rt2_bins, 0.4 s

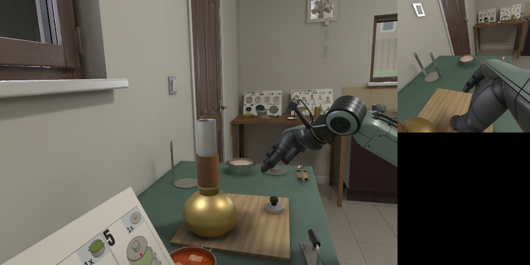R 636 -113 182, 69 11 -72, 15 -99 0, 39, tips 19 16 148, 19 96 150, 8 53 89, -13 48 79. Camera 485 672 426, 41 -89 -19, -91 -41 -5

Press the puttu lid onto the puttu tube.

0 98 97 79 129 130 122 169 128 128 128 128 128 128 128 128 128 128 128 128
